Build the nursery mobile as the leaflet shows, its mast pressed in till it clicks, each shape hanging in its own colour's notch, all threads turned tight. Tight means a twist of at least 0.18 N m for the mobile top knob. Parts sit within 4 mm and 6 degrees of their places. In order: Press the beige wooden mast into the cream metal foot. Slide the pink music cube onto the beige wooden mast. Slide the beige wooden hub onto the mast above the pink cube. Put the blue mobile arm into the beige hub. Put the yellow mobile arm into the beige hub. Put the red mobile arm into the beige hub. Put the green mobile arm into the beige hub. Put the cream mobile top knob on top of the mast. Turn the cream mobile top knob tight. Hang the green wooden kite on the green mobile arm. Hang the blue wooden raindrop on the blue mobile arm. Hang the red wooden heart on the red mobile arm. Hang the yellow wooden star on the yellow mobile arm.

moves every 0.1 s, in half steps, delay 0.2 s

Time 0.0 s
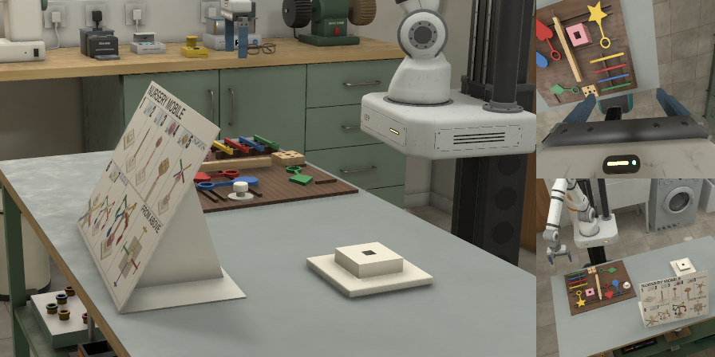C516 R481574783501600500469500595110e556462775

hold
B497500502
B489500509
B479500519
B470499531
R504498499 B461499541
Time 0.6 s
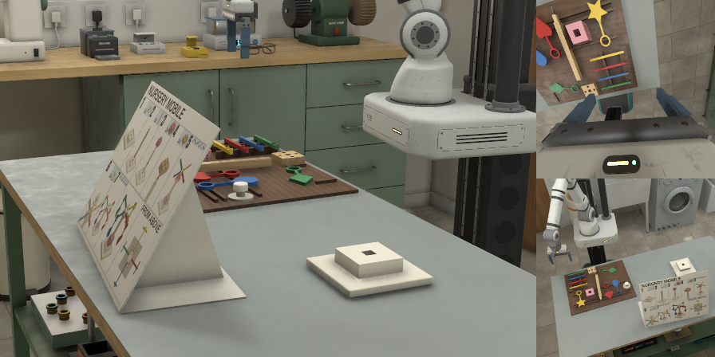C516 R483574783501600500468500595110e558462775

B454499549
B450499556
B448499562
B448498567
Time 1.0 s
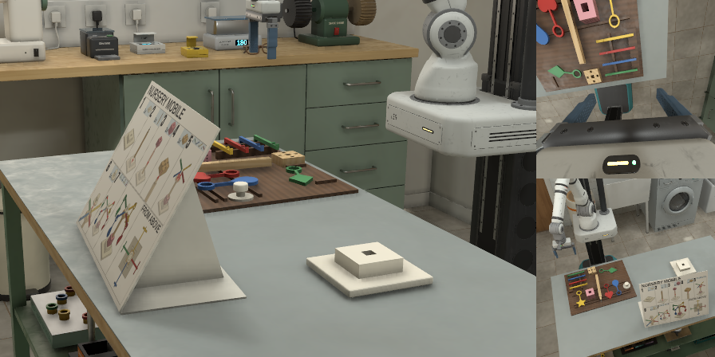C516 R502574780501600500460500592110e578462779

B451498568
R500500500 B456498565
B463497560
B471496550
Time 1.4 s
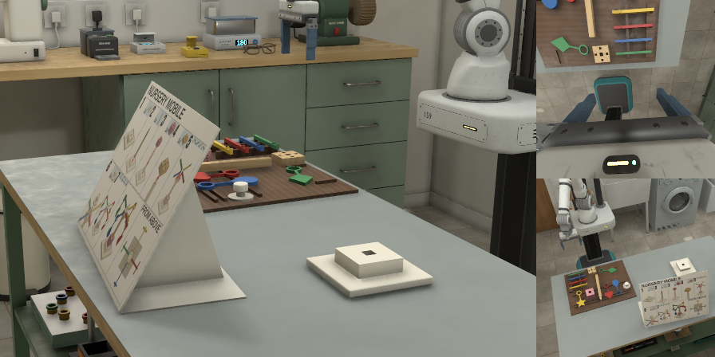C516 R520574776501600500451500587110e594462782

R498500502 B481496537
B492496523
R496502499 B502495520
B511495530
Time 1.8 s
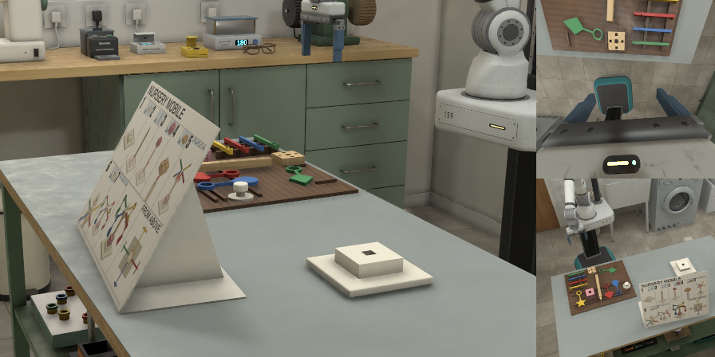C516 R532574769501600500442500582110e607462784

B519496549
B525496570
R500500498 B530498590
B533500605
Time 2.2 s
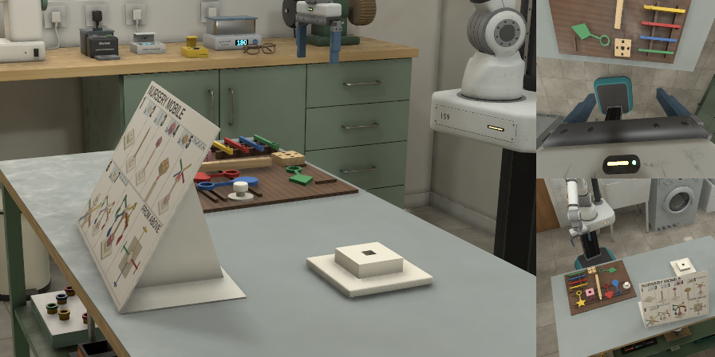C516 R528574761501600500439500579110e603462780

R501500496 B533501611
R500500498 B530502607
B525504593
B518507569
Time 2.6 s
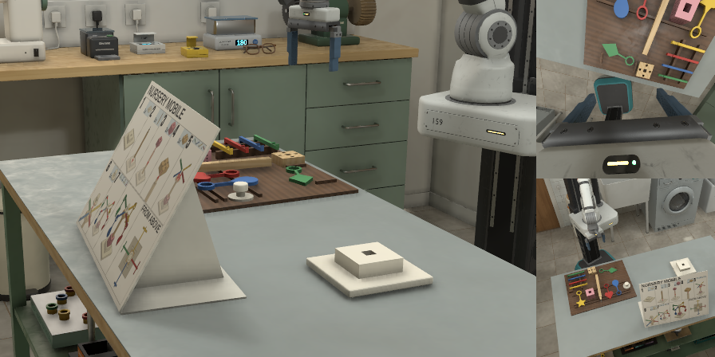C516 R526574727501600501424500565110e595462760

B509508545
R499498506 B506510514
R499500506 B509512488
B517512467
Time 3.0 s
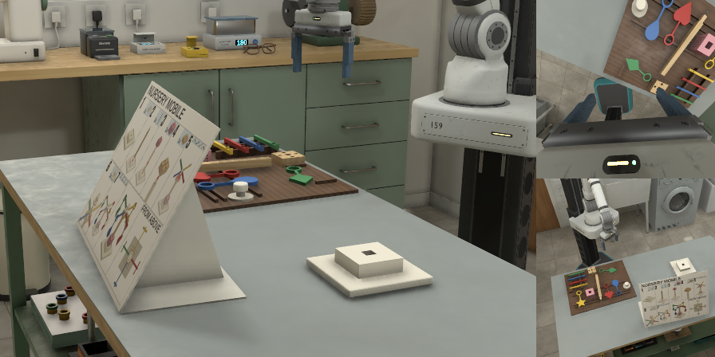C516 R530574712501600501417500555110e594462753

R496502499 B525511443
B532509416
R498500502 B537507395
R497500503 B540504380
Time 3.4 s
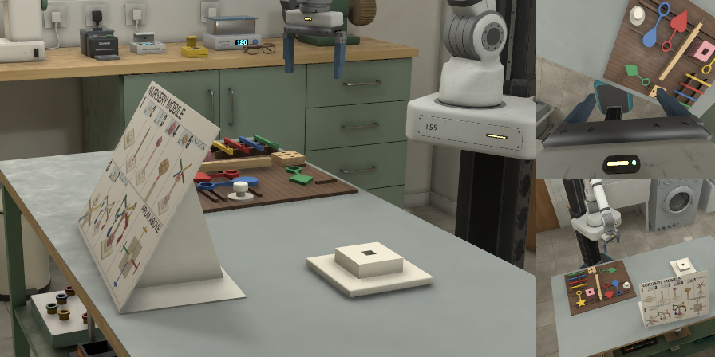C516 R521574709501600501419500559110e587462746

R497500503500502500500 B541502373
B541500373
B538498381
B532497394
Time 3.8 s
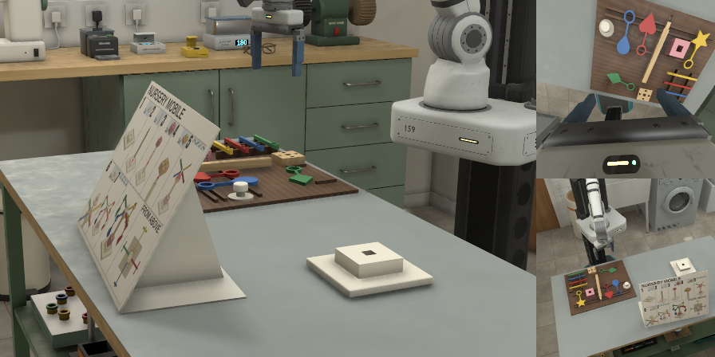C516 R503574718501600500431500573110e577462743

B524495414
R502498498 B516492443
R500500498500498500500
hold
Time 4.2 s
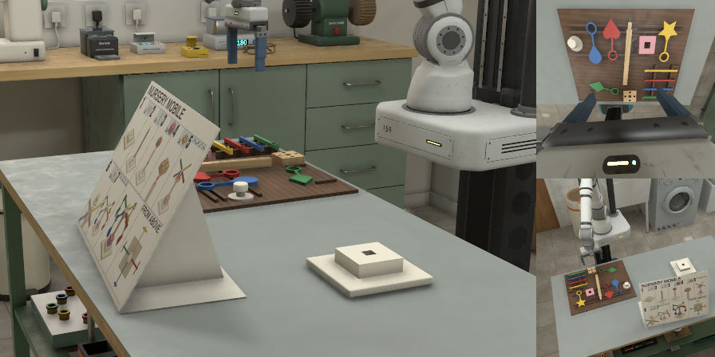C516 R487574735501600500450500586110e563462743

R505498497
hold
hold
hold
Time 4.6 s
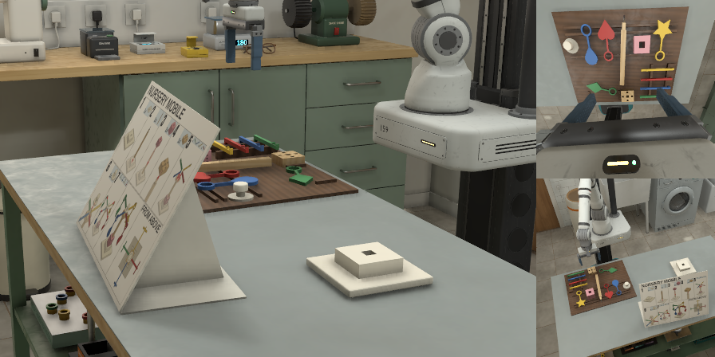C516 R487574735501600500450500587110e563462743

hold
hold
R498502500500500500460 B500500500
R498512498503500497460
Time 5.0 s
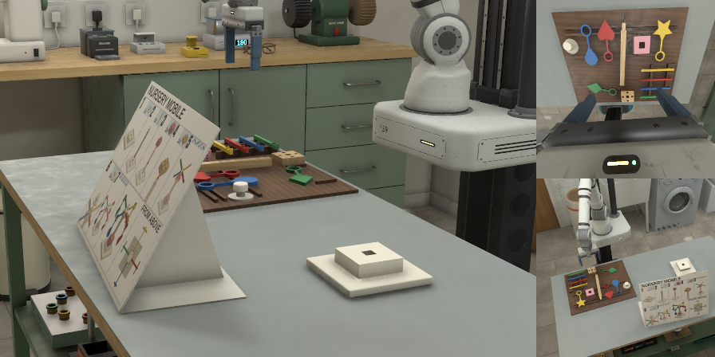C516 R487574735501600500450500587110e563462743

R495530497505502489460
R490556492508504481460
R486578489512506474460
R485590486515508468460
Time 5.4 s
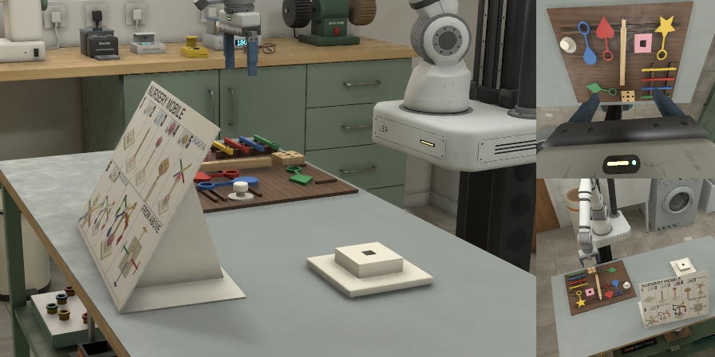C516 R486581734509600504451501587087e554466741

R483594486516508467465
R483596486515508468500
R483594486515506468500
R485590486515506468500
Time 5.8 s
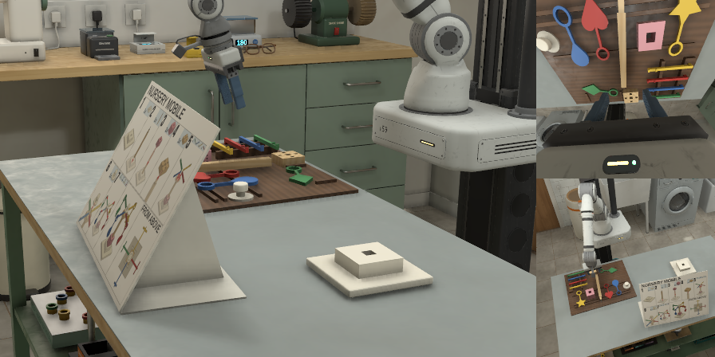C516 R482598732530595512456502590056e536477737

R486582489514506472500
R490562492511506480500
R493538494505504487500
R497518497501502494500
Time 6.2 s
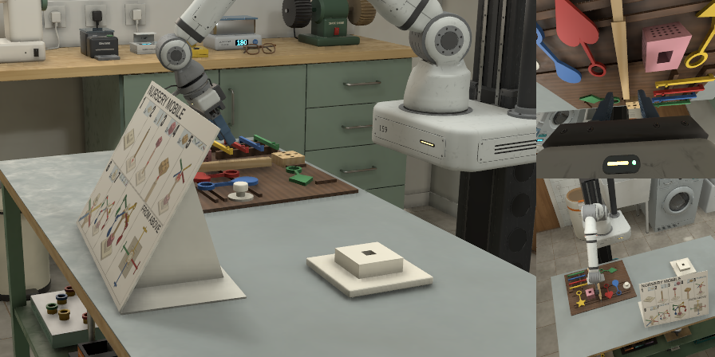C516 R479618729552583520461501592043e513502730

hold
hold
hold
hold
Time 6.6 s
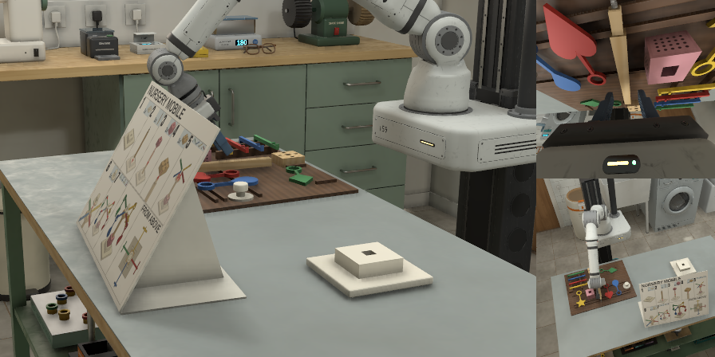C516 R478620728554582521462502593043e511506730

R505508503502500500500
R511520505
R517534506502500500500
R521540509
R521536509502498500500
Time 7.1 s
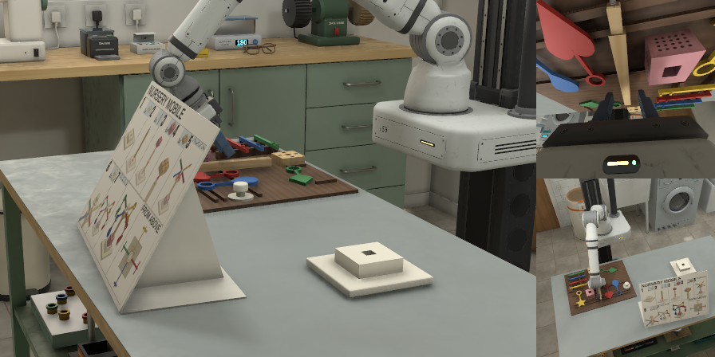C516 R480623729554581521462501593043e510507729

R515526507
R508514502
R502504500
hold
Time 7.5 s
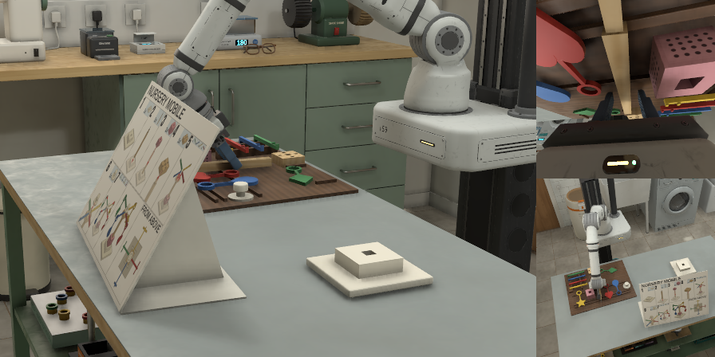C516 R483629731554581523461500592043e509509729

R500500500500500500464
hold
hold
hold
hold
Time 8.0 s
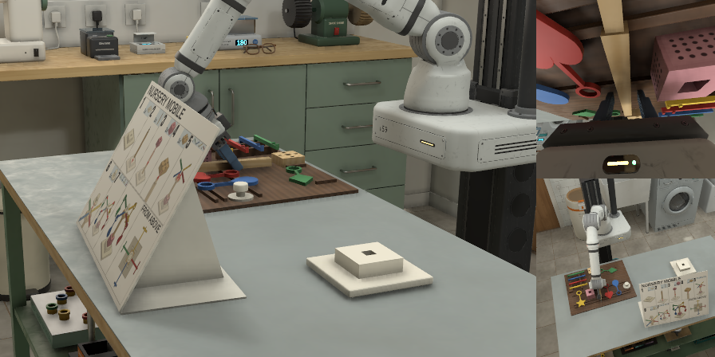C516 R484630731554581523461500592036e509509729

hold
hold
hold
R500484500
R500466498498500502500
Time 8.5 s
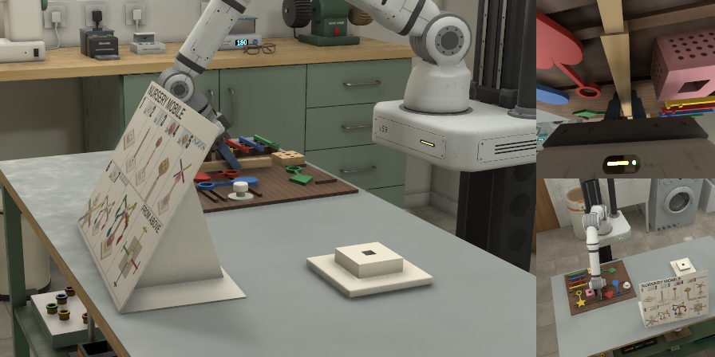C516 R484630731554581523461500592017e509509729

R505440487489492506500
R510422472480484508500
R520420447474480509500
R528430428471478510500
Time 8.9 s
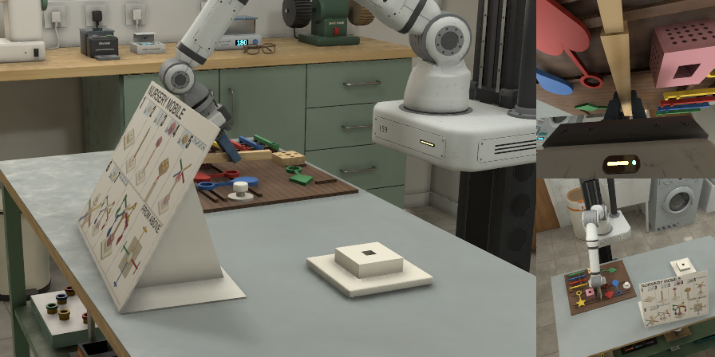C516 R484623729552583521459502591017e513503730

R533444415473478510500
R537452408473478510500
R537460404471478510500
R537466404469480510500
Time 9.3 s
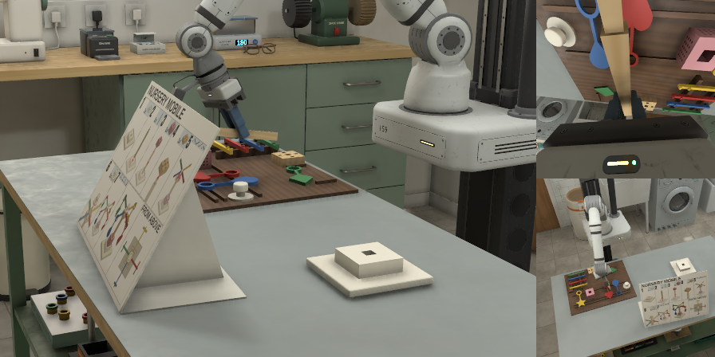C516 R489608715542590511445516582017e526488727

R540474402471480510500
R540478400471478510500
R540480400471478510500
R542482401471478510500
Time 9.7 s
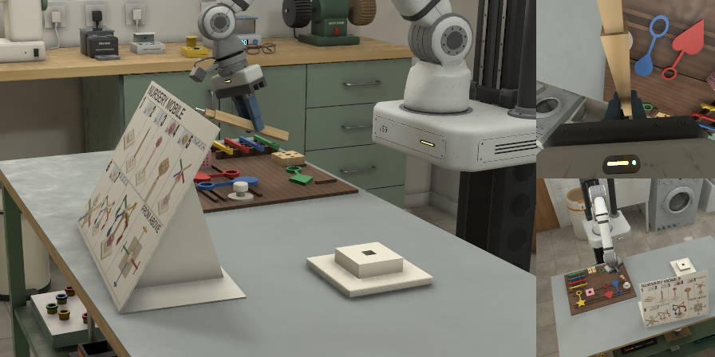C516 R497601695534594498431526567017e537479722

R542486401471478510500
R542488401469478510500
R540490400469480510500
R540492400471480510500
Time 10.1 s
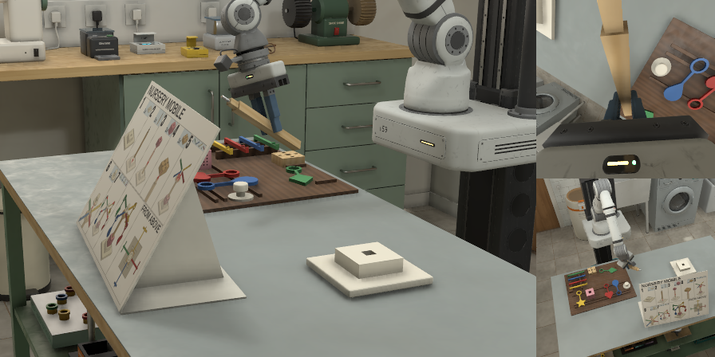C516 R506597673528595484419532548017e546475716

R542494401471478510500
R542496401471478510500
R542498403471478510500
R540498400469478512500
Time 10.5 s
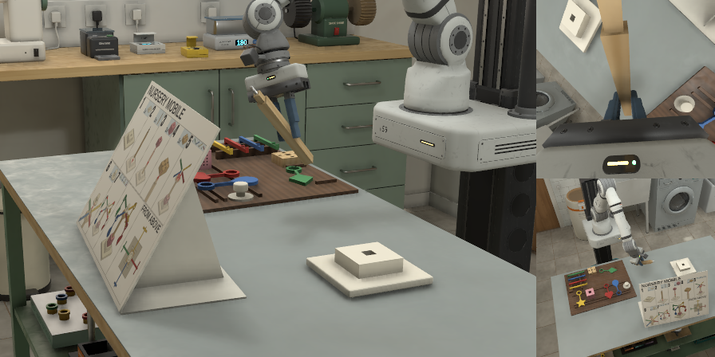C516 R515596652525592468410534528017e551474711

R540500400469478512500
R542502403471478510500
R541504405471478510500
R543508405471478510500
